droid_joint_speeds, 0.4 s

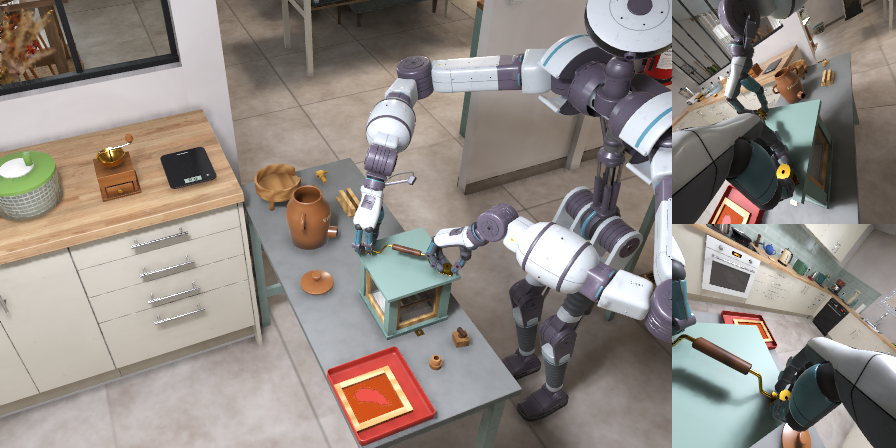R joints 84 43 -84 98 68 -52 17, 734 -79 227, 0 -1 -100, 75 66 0, 14, tips 27 41 153, 33 74 154, 7 78 154. L joints 70 54 -72 123 61 -59 18, 562 92 226, 1 2 -100, -64 76 1, 17, tips 22 -40 152, 34 -78 154, 8 -77 153. Torso joints 559. Base. Camera 1320 1166 1514, -27 -70 -66, -93 37 -1

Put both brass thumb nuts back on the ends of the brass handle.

[0.06, -0.12, 0.00, -0.44, 1.21, -0.14, -1.98, 1.00, -0.011, -0.002, 0.001, 0.000, 0.000, 0.000, 0.001, -0.004, -0.001, 0.38, -0.06, -0.35, -0.36, 1.18, 0.13, -1.75, 0.98, 0.000, 0.000, 0.000, 0.000, 0.000, 0.000, 0.000, 0.000, 0.000, -0.003, 0.000, 0.000, 0.000]
